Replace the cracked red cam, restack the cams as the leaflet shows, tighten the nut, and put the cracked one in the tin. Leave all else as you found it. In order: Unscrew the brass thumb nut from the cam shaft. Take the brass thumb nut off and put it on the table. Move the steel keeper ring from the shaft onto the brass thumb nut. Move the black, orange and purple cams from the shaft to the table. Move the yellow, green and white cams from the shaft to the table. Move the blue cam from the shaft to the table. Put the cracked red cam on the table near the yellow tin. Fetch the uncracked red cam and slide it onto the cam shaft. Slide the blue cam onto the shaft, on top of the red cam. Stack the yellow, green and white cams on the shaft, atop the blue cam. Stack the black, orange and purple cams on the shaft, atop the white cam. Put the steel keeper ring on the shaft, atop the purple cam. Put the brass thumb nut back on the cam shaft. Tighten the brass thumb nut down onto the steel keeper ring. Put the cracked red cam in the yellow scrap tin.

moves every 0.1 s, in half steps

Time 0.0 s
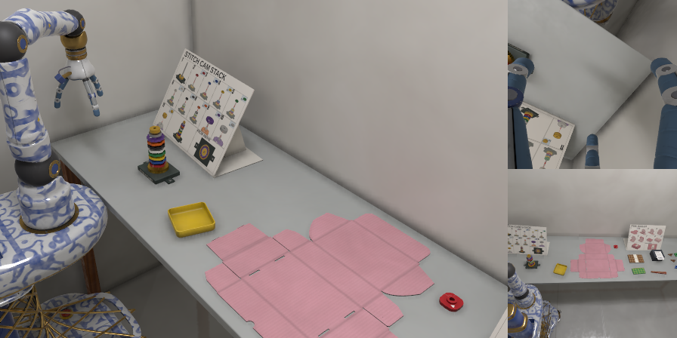C533 R371687632500600500436500577142t500418647i571541647m429541647e358611552

hold
R512500495500504500500t500506500i495497500m505497500
R529498487500510500500t500512500i490494500m510494500
R550498477500518500500t500511500i490494500m510494500
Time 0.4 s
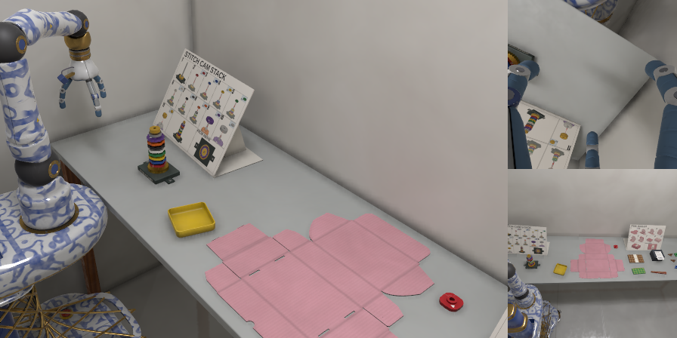C533 R374687630500600500439500579136t500424647i566538647m434538647e358611552

R569498468498526499500t500509499i491495499m509495499
R581496463498530499500t500506500i492496500m508496500
R586496462500532500500t500505500i496498500m504498500
R589498459501534498500t500501500m501499500
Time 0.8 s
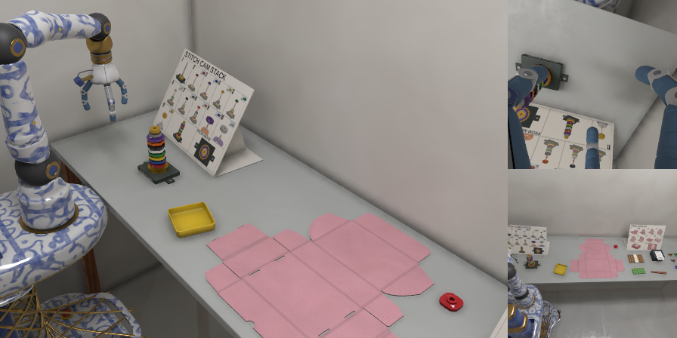C533 R394686622499600500461499592113t500435647i555532647m445532647e358611550

R589498459499534498500t500508501i483490500m517490500
R586496460498532499500t500498500i499499500m501499500
R588496461498532499500t500502500i499499500m501499500
R586498462501532498500i507504499m493504499
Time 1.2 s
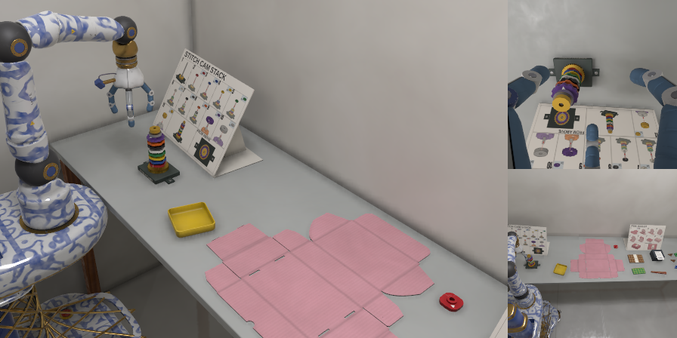C533 R411685614499600500483500599104t500436647i550529647m450529647e360611552

R581498463501532498500
R569498468499526498500
R550498477499518498500
R529498487499510498500
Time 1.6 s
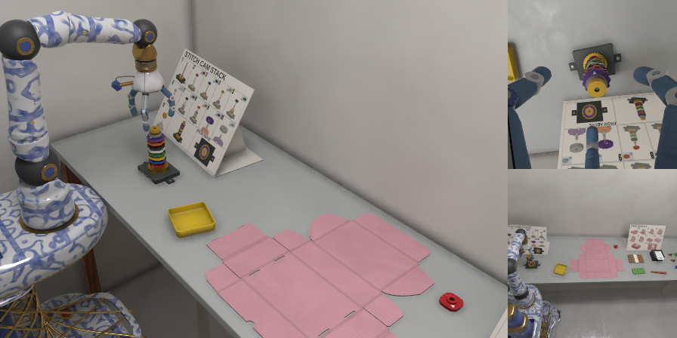C533 R427685607499600500502500600108t500438647i554531646m446531646e364611556

hold
R502500501
hold
R500500500500502500500t500502499i499499500m501499500
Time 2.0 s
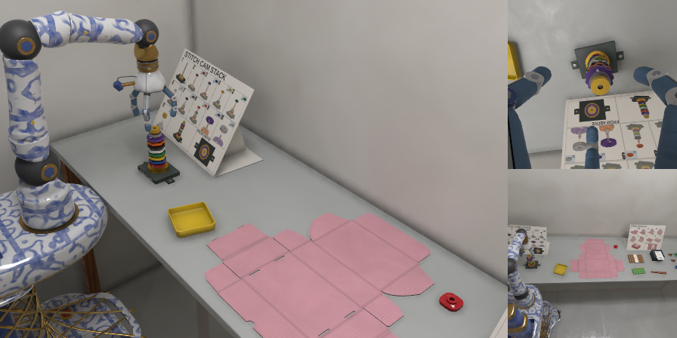C533 R428685606500600500504500600108t500438647i554531646m446531646e365611557

R500500500500528500500t500507499i495497500m505497500
R500500500500570500500t500506500
R500500500500596500500i495497500m505497500
R500500500501602498500i495498500m505498500
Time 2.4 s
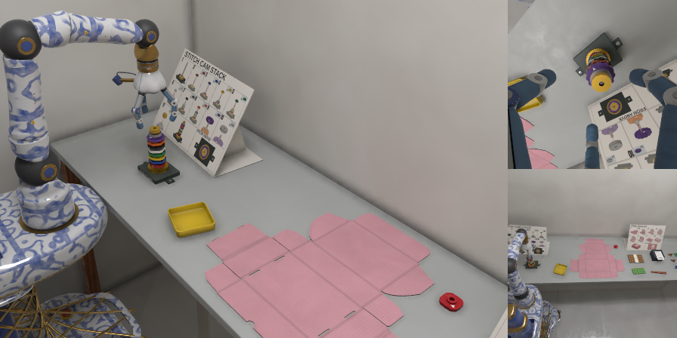C533 R428685606500600500557500582096t500444647i549528646m451528646e365611557

R500498500501602498500
R500498500500602500500t500501500i498499500
R500500500500602500500t500503500
R500500500500604500500t500501500i497498500m503498500
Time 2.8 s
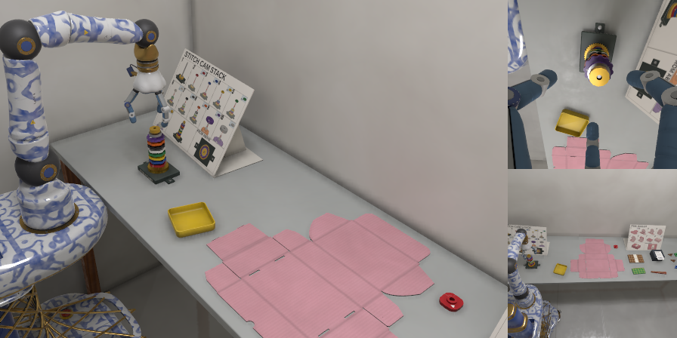C533 R428685606500600500598500517092t500446647i546527646m454527646e365611557

R500500500500576500500t500507500i489493500m511493500
R500500500500532500500t500501500i497498500m502498500
Ri503501500m497501500
hold
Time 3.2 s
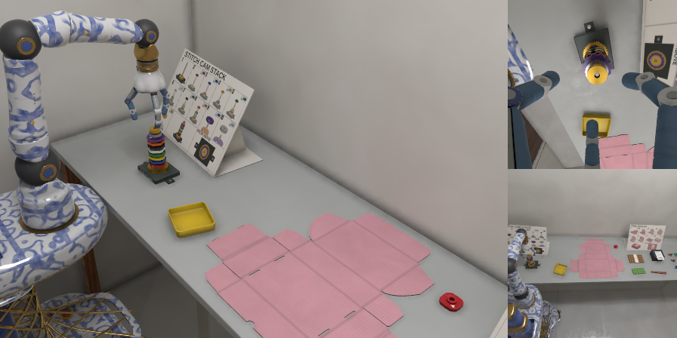C533 R428685606500600500600500493085t500448647i543525646m457525646e365611557

Rt500501500i499500500m501500500
R501506502500506500500t500506500i492496500m508496500
R501516504500518500500t500512500i489494500m511494500
R500522506500524500500t500512500i490494500m510494500
